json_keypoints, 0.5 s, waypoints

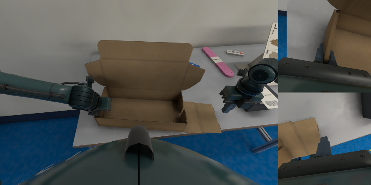R 387 -359 52, 0 2 -100, -7 -100 -2, 0. L 420 158 25, 44 -3 -90, -7 -100 0, 9. Base. Head 0 50. Camera 104 -1 499, 64 0 -76, 0 -100 0
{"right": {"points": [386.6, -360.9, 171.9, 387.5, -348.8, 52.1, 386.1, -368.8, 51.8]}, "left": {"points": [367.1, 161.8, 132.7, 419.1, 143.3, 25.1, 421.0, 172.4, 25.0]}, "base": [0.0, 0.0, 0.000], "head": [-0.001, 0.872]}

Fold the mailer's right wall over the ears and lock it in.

{"right": {"points": [376.0, -355.8, 129.2, 378.0, -344.7, 9.3, 376.4, -364.6, 9.1]}, "left": {"points": [367.9, 163.1, 119.1, 419.6, 149.8, 11.2, 420.7, 169.8, 11.1]}, "base": [0.2, 0.1, 0.000]}
